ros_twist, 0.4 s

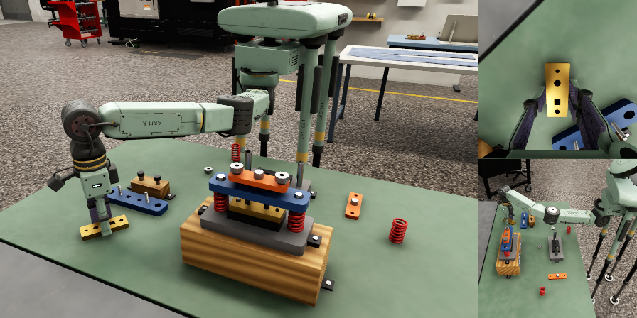R 889 -61 20, 0 0 -100, -52 -86 0, 37. Base. Camera 1286 505 505, -78 -43 -46, -49 87 1

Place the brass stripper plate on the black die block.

twist: {linear: {x: 0.000, y: 0.000, z: 0.017}, angular: {x: 0.00, y: 0.00, z: 0.00}}
gripper: {position: 0.029}
cmd_vel: {linear: {x: 0.000, y: 0.000}, angular: {z: 0.000}}
